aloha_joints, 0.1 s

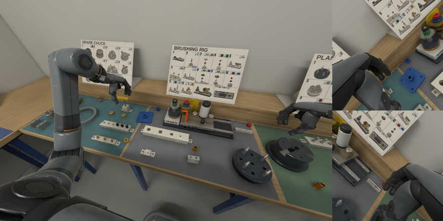R joints 101 118 -96 135 88 -52 32, 498 -340 1086, 0 0 -100, 99 17 0, 32, tips 17 23 123, 26 71 124, 6 71 125, -13 40 67. L joints 24 39 30 113 -133 112 172, 502 341 1092, 1 1 -100, -98 17 -1, 60, tips 17 -8 124, 27 -85 124, 6 -85 124, -13 -40 66. Torso joints 638. Base. Head 15 42. Camera 131 22 1400, 72 19 -67, 26 -97 0
[0.423, 0.686, 0.515, 1.967, -2.313, 1.953, 3.009, 0.63, 0.017, -0.008, 0.124, 0.027, -0.085, 0.124, 0.006, -0.085, 0.124, -0.013, -0.040, 0.066, 1.759, 2.057, -1.673, 2.354, 1.529, -0.914, 0.552, 0.33, 0.017, 0.023, 0.123, 0.026, 0.071, 0.124, 0.006, 0.071, 0.125, -0.013, 0.040, 0.067, 0.638, 0.000, 0.000, 0.000, 0.262, 0.734]

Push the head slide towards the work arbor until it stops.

[0.423, 0.686, 0.515, 1.967, -2.313, 1.953, 3.009, 0.63, 0.017, -0.008, 0.124, 0.027, -0.085, 0.124, 0.006, -0.086, 0.124, -0.013, -0.040, 0.066, 1.759, 2.057, -1.673, 2.354, 1.529, -0.915, 0.552, 0.62, 0.017, 0.008, 0.123, 0.027, 0.085, 0.124, 0.006, 0.085, 0.125, -0.013, 0.040, 0.067, 0.638, 0.000, 0.000, 0.000, 0.262, 0.734]
